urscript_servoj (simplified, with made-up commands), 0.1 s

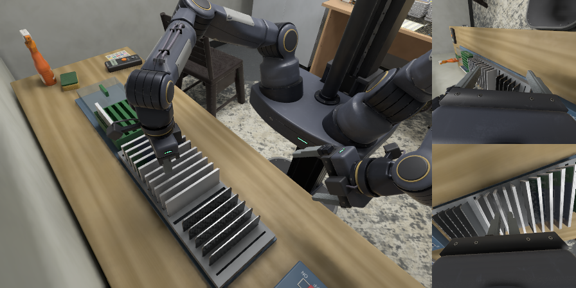R joints 2 65 47 55 -59 87 -127, 611 -63 948, 0 0 -100, -24 -97 0, 16. L joints 12 17 -8 112 29 63 -36, 386 193 979, 0 -70 -71, 1 71 -70, 103. Torso joints 507. Base. Camera 777 316 1449, -45 -52 -73, -77 64 2
right: servoj([0.0301, 1.1357, 0.8154, 0.9564, -1.0348, 1.5198, -2.2239])
right: rq_move(218)
left: servoj([0.2178, 0.3019, -0.1340, 1.9528, 0.5019, 1.0978, -0.6356])
left: rq_move(15)
set_torso([0.507])
set_base([0.000, 0.000, 0.0000])

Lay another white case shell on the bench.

right: servoj([-0.0591, 1.1984, 0.8150, 0.8949, -1.0479, 1.5258, -2.3455])
